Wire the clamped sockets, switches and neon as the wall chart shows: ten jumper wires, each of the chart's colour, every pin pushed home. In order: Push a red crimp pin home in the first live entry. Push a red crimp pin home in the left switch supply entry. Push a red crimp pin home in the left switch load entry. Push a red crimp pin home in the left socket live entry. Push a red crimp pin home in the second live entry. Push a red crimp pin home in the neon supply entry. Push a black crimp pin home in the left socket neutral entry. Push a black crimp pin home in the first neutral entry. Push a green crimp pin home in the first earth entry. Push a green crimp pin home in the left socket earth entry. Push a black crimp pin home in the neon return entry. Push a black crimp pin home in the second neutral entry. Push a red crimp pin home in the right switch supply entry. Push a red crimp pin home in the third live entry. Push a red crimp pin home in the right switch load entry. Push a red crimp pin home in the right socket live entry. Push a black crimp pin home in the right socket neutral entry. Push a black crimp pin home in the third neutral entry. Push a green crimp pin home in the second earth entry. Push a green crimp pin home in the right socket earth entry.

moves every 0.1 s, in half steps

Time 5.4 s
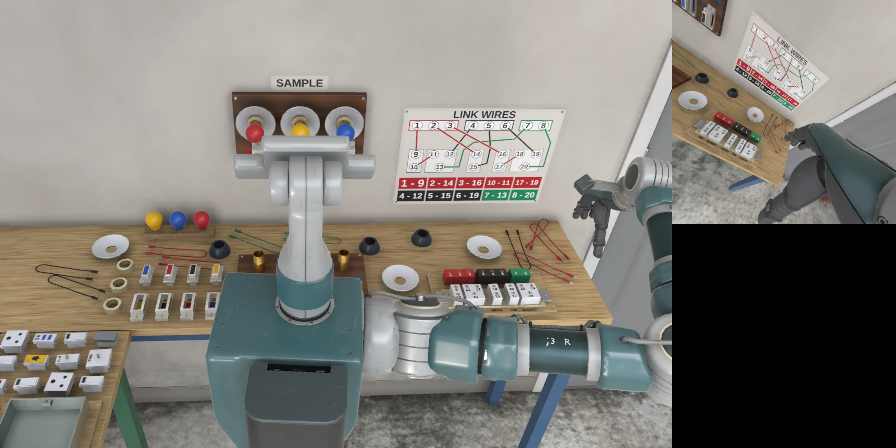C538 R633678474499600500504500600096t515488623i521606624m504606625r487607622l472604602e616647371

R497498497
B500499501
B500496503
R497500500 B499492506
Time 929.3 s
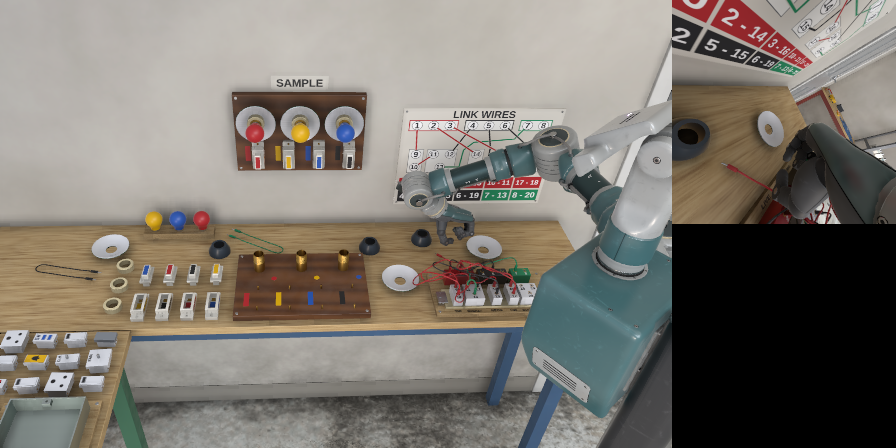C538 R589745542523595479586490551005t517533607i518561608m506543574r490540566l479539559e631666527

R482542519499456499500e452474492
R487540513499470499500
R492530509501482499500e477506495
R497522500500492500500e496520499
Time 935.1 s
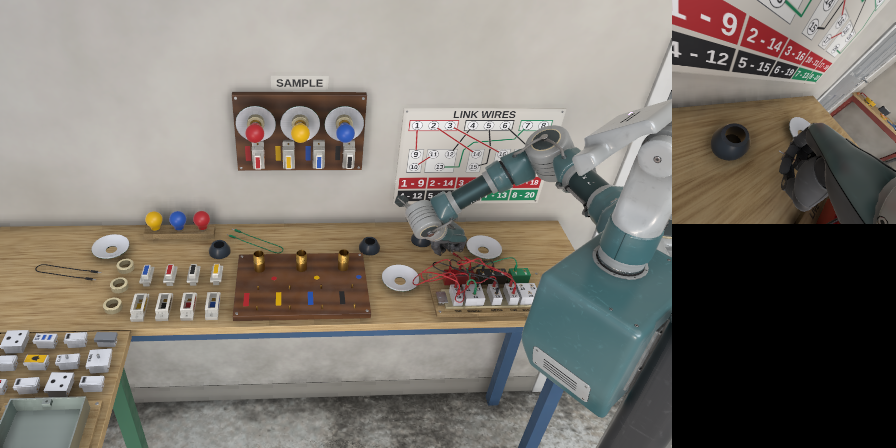C538 R583757547505599511582489557000t511546606i522540599m506544572r490540564l479539557e628666526

Rt506497500m500500502r500500502l500500502
Rm500500501
hold
hold
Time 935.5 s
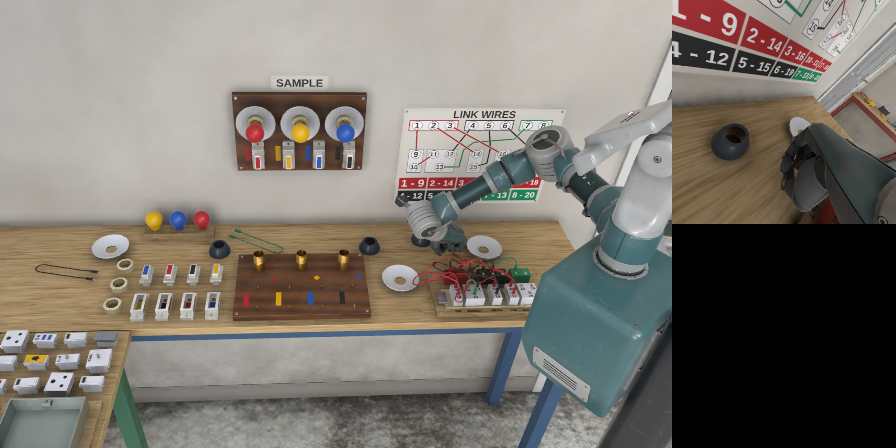C538 R583757547505599511582489557000t511545606i521541599m506544574r490540566l478539559e628666526

Rm500500501
hold
hold
hold
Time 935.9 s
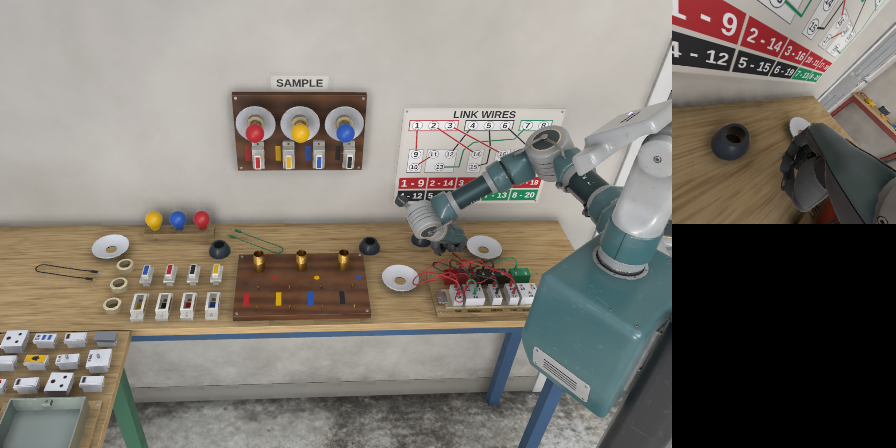C538 R583757547505599511582489557000t511545606i521541599m506544574r490540566l478539559e628666526

hold
hold
hold
hold
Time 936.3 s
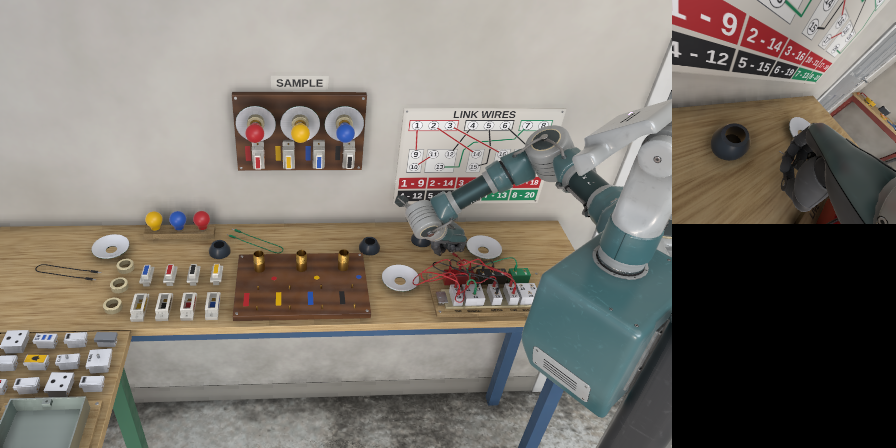C538 R583757547505599511582489557000t511545606i521541599m506544574r490540566l478539559e628666526

hold
hold
hold
Ri499511508
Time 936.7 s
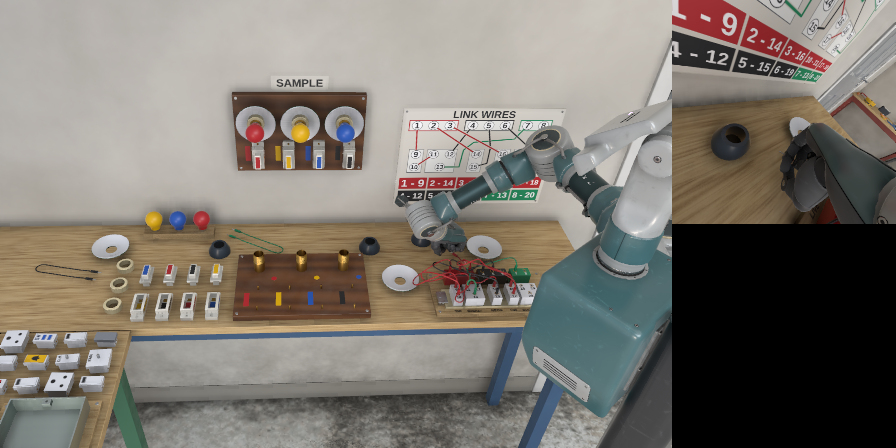C538 R583757547505599511582489557000t511545606i521541599m506544574r490540566l478539559e628666526

hold
hold
hold
hold
hold
hold
hold
hold
hold
hold
Rt505496500
Rt505496501
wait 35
Rt506498500
hold
hold
hold
hold
hold
hold
Rt505496500i499511507
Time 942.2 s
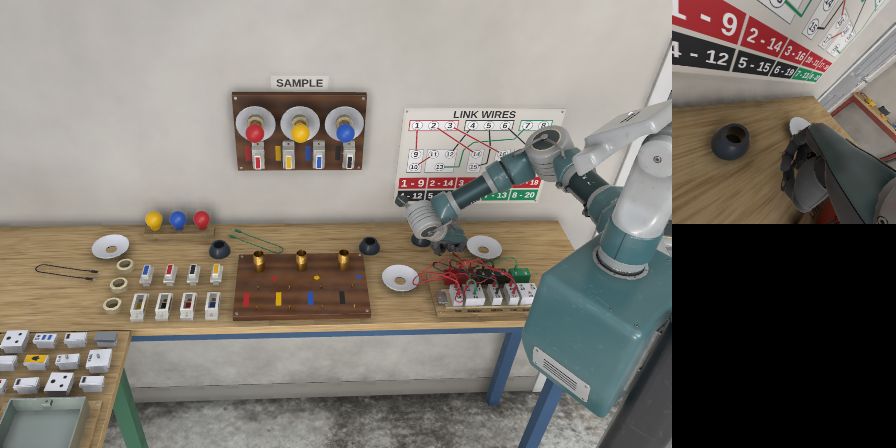C538 R583757547505599511582489557000t511544607i521543600m506544574r490540566l478539559e628666526

Rt504491501i499515508
Rt504487501i499520508
Rt505488501i499518506
Rt503493500i498508501
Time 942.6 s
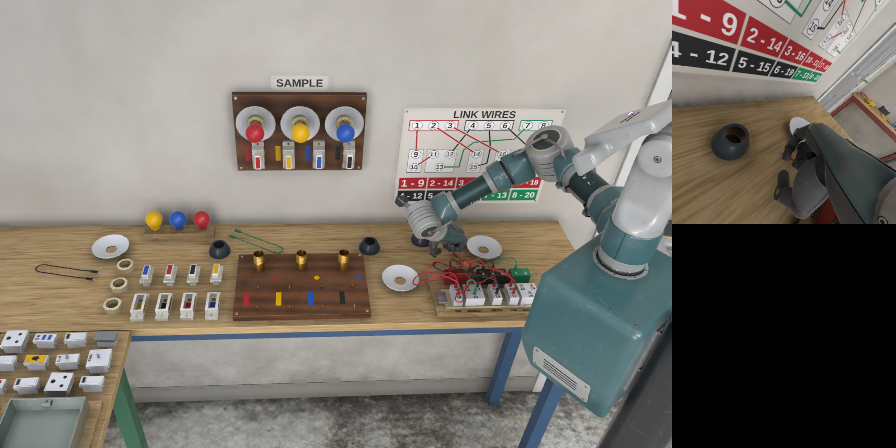C538 R583757547505599511582489557007t515532608i520563608m506544574r490540566l478539559e628666526

Rt502497499
R503496497497508500500
R506494497493518496500t501500499
R510492496489530494500t501501500i500499500
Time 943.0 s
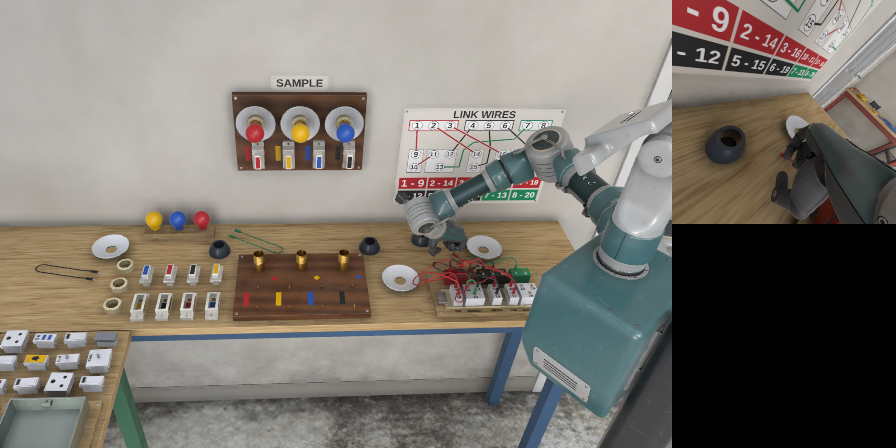C538 R584756547508599507586490550009t517530606i518564608m506544574r490540566l478539559e628666526

R513490493484538493500
R517488494482548493500
R520490494479554493500
R521492493477556495500
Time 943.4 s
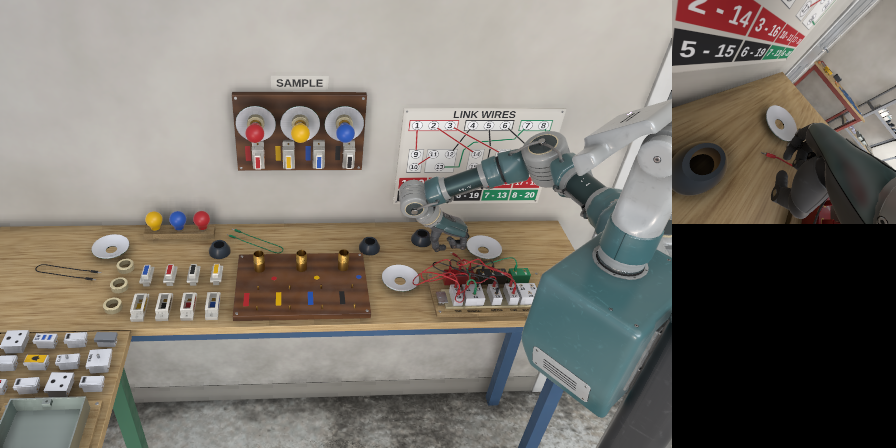C538 R588754545512599490598490517007t517531607i518563608m506544574r490540566l478539559e627669526

R523494494476556496500
R521496493477552500500
R518496493482544502500
R514498494486534503500
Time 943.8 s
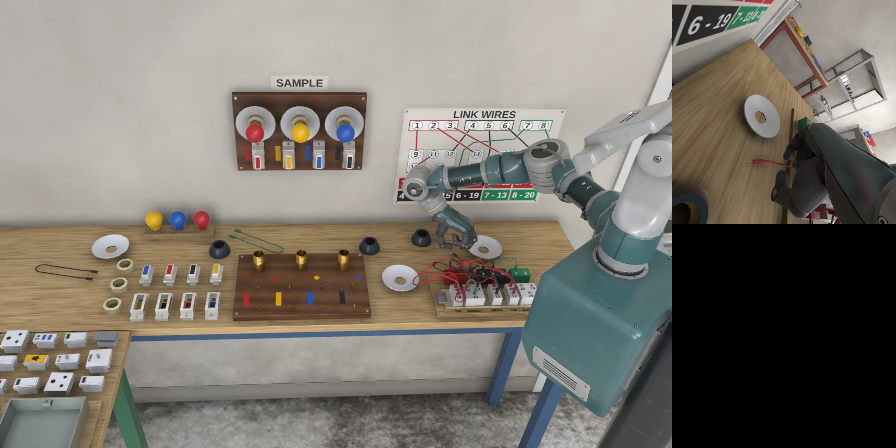C538 R592754544506596473599490487007t517531607i518563608m506544574r490540566l478539559e629673526

R510500496490524501500e500508500
R506500497494514500500e496500499
hold
hold
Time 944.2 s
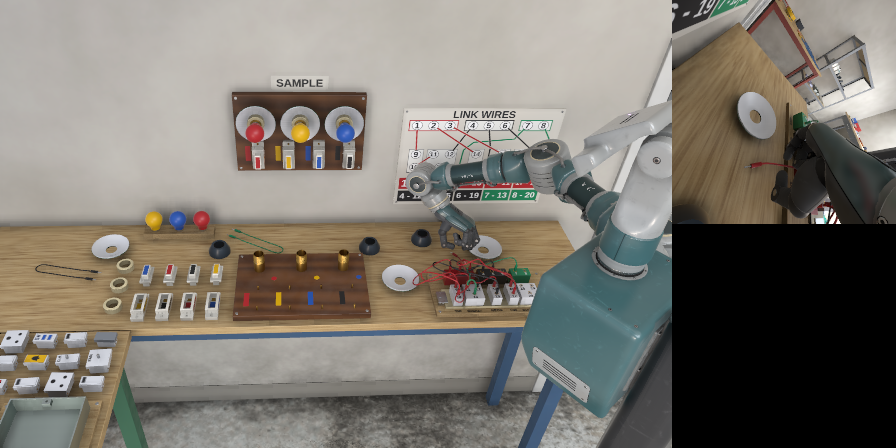C538 R593754544502595468596490475007t517531607i518563608m506544574r490540566l478539559e629674526

hold
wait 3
R503492497500490500500
R504488496500478500500
R506488497500466500500
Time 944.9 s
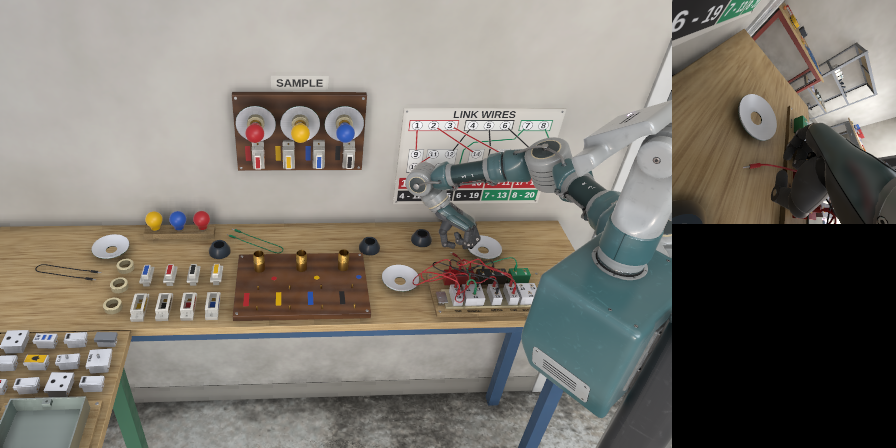C538 R593753544504595468597490480007t517531607i518563608m506544574r490540566l478539559e630672526

R507494499500456500500
R508498500500448500500
R508498500500444500500
R508498500501444499500
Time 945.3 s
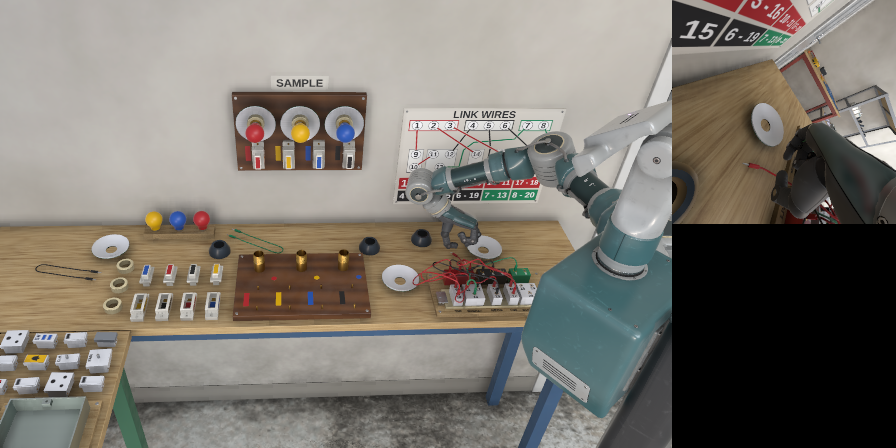C538 R595752544515594471598490519007t517531607i518563608m506544574r490540566l478539559e631669527

R508498500501444499500
R508500500500450500500
R507502499500458500500
R506506497500468500500
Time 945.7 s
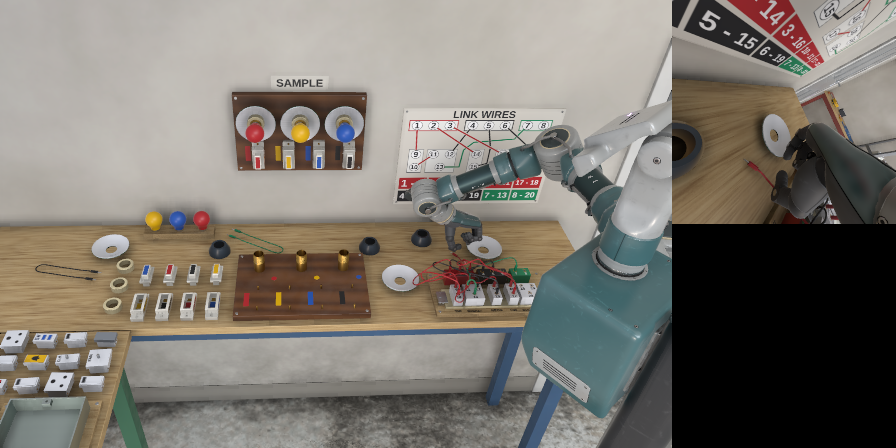C538 R598752545525594478585490552007t517531607i518563608m506544574r490540566l478539559e634665527

R503508497501478501500
R501506499
R500502497500498500500
hold
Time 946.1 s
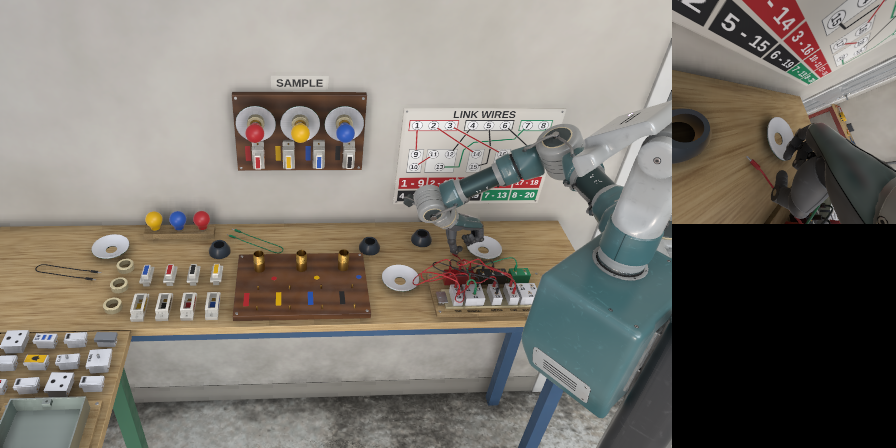C538 R598754546526595481579490561007t517531607i518563608m506544574r490540566l478539559e634665527

R500498497
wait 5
R501498499
hold
hold
hold
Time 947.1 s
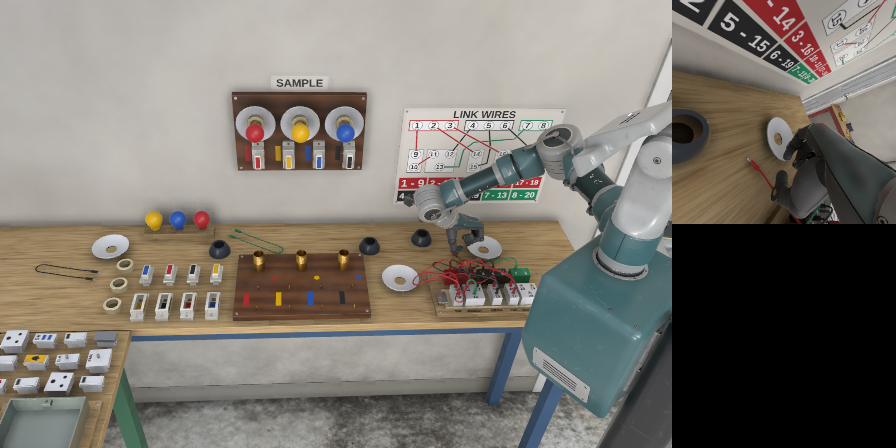C538 R598754546526595481579490560007t517531607i518563608m506544574r490540566l478539559e635665528

R496506499511502508500t500503500i500498500
R493516501523504517500t501506497i501494497m500500499r500500499l501500499
R489528503534506522500t500501500i500498500m499500500r500500501l501500500
R487538504540508525500t500503498i500496499m500500499r500499500e506512500
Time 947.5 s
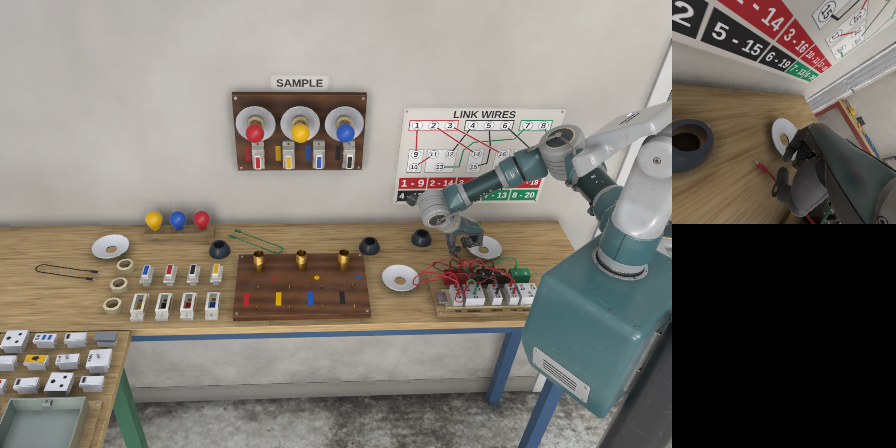C538 R597757547516599495582490557001t518535605i519559606m506544574r490540566l479539559e637666528

R489538503533506521500t501513494i502488494m500500497r500500498l500500498
R493532501523504514500t500500501i500500501m500500501r499500500l500500501
R496522499511502508500t501506498i501494498m500500499r500500499l500500499
R499516499504500504500t499494503i498506503m500500502r500500501l500500501
